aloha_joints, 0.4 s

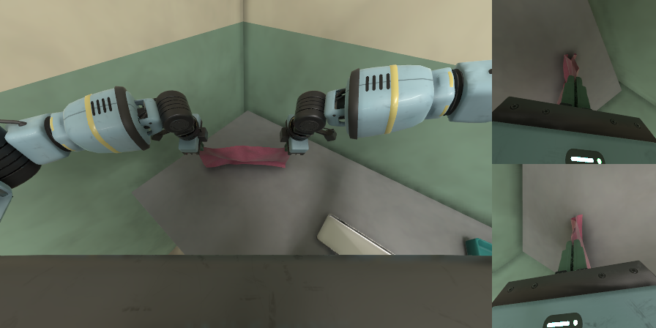R joints 127 29 -122 102 78 -58 -13, 558 -148 156, 37 0 -93, -93 0 -37, 2. L joints 104 37 -90 103 64 -78 -22, 559 161 158, 38 0 -92, 92 0 38, 2. Torso joints 461. Base. Head 0 52. Camera 155 0 571, 62 0 -78, 0 -100 0
[1.807, 0.647, -1.577, 1.791, 1.111, -1.362, -0.383, 0.02, 2.216, 0.509, -2.125, 1.774, 1.358, -1.008, -0.227, 0.02, 0.461, 0.000, 0.000, 0.000, 0.000, 0.902]

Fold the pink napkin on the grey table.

[1.708, 0.725, -1.631, 2.029, 1.038, -1.388, -0.211, 0.05, 2.172, 0.549, -2.193, 2.018, 1.215, -1.015, 0.012, 0.00, 0.461, 0.000, 0.000, 0.000, -0.002, 0.901]
